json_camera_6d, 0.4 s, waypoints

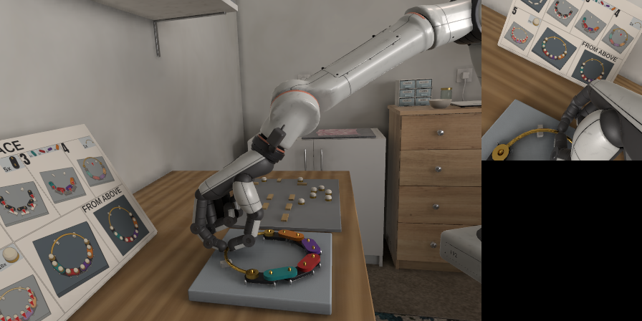R -25 169 655, 5 100 2, -96 4 28, 0, tips 25 54 155, 27 76 157, 9 64 89, -15 61 79, -31 60 72. Base. Camera 334, -6 -97 -22
{"arm": {"position": [-0.025, 0.169, 0.655], "rotation": [-0.279, 0.029, -0.960, -0.959, 0.042, 0.281], "gripper": 0.000, "thumb": [0.025, 0.054, 0.155], "index": [0.027, 0.076, 0.157], "middle": [0.009, 0.064, 0.089], "ring": [-0.015, 0.061, 0.079], "little": [-0.031, 0.060, 0.072]}, "base": [0.000, 0.000, 0.000]}

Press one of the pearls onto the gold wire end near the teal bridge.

{"arm": {"position": [-0.017, 0.130, 0.662], "rotation": [-0.295, 0.021, -0.955, -0.955, 0.033, 0.295], "gripper": 0.009, "thumb": [0.025, 0.045, 0.155], "index": [0.026, 0.088, 0.157], "middle": [0.009, 0.063, 0.100], "ring": [-0.015, 0.058, 0.087], "little": [-0.030, 0.056, 0.080]}, "base": [0.000, 0.000, 0.000]}
